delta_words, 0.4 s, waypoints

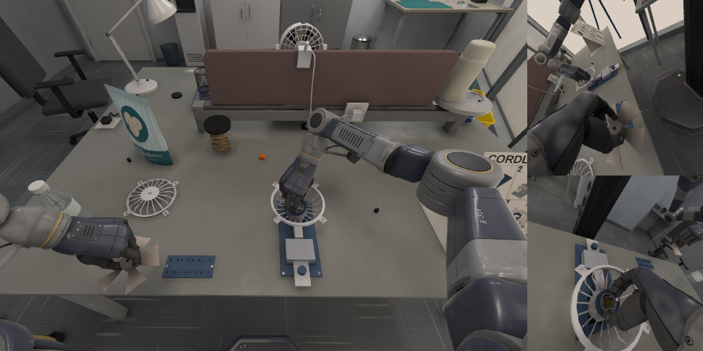R 100 553 390, -1 100 0, -59 0 -81, 34, tips 15 22 125, 24 72 125, 6 71 125, -10 40 66, -21 39 60. L -284 470 177, 0 100 0, -98 0 -17, 12, tips 15 -28 124, 15 -66 125, 6 -44 67, -10 -42 59, -22 -41 54. Base. Head 0 48. Camera 623, 0 74 67, 100 0 0

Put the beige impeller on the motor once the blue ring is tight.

R down 2 ccw 29 open 1t500500500i500500500m500500500r500500500l501500500 L right 0 ccw 1 close 12t500496499i501504499m500500500l501500499 B499501500 E499500
